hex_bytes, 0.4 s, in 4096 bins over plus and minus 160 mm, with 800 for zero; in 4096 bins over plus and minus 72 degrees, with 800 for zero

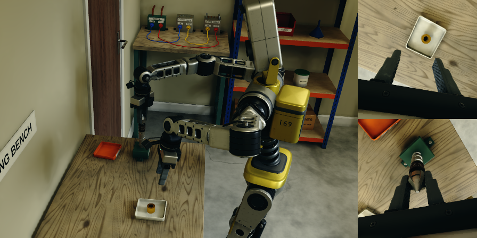R -110 895 1576, 0 100 0, 52 0 85, 25. L -14 889 1170, -19 98 -3, -16 0 99, 55. Base. Camera 1927, 3 49 87, 100 -6 0

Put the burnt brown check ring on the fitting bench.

67B94F7048068007A3FFF846B7D7FE7CD80E8F0800800800800
